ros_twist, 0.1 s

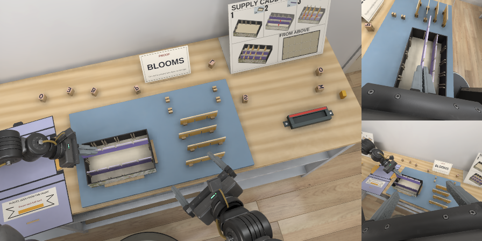R 394 -95 1260, 52 65 -55, 84 -50 20, 110. L 442 273 947, 35 -59 -73, -86 -51 0, 2. Base. Camera 209 -121 2072, 35 11 -93, 29 -96 -1

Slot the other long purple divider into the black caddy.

right_twist: {linear: {x: 0.000, y: 0.000, z: 0.000}, angular: {x: 0.00, y: 0.00, z: 0.00}}
right_gripper: {position: 0.110}
left_twist: {linear: {x: 0.000, y: 0.000, z: 0.000}, angular: {x: 0.00, y: 0.00, z: 0.00}}
left_gripper: {position: 0.000}
cmd_vel: {linear: {x: 0.000, y: 0.000}, angular: {z: 0.00}}
